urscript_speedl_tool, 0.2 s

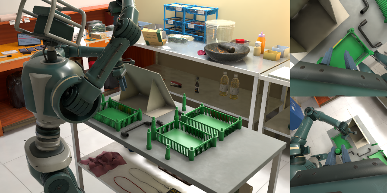R -135 303 1588, -26 82 51, 88 -2 48, 18. L -130 703 1756, 23 97 -4, -17 0 -98, 37. Base. Camera 1726, -1 40 92, 100 1 0

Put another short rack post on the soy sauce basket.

speedl(in_tool([0.000, 0.000, 0.000, 0.00, 0.00, 0.00]), a=5) # right
rq_move(254) # right
speedl(in_tool([-0.199, -0.122, -0.044, -0.01, -0.25, 0.00]), a=5) # left
rq_move(169) # left
set_base([0.000, 0.000, 0.00])
